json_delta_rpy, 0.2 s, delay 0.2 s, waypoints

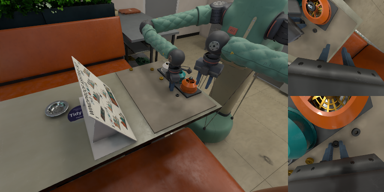R 693 -28 773, 0 0 -100, 50 87 0, 20. L 678 154 913, 0 0 -100, -24 97 0, 38. Base. Camera 1242 450 1351, -43 -60 -68, -82 57 1

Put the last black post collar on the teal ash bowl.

{"right": {"position": {"x": -7.8, "y": -11.0, "z": 45.9}, "rotation": {"roll": -0.2, "pitch": 0.1, "yaw": 0.2}, "grip": 0.00}, "left": {"position": {"x": 8.5, "y": -33.4, "z": -27.2}, "rotation": {"roll": 0.0, "pitch": 0.4, "yaw": 0.0}}, "base": {"forward": -0.4, "left": 0.3, "turn_left": 0.0}}
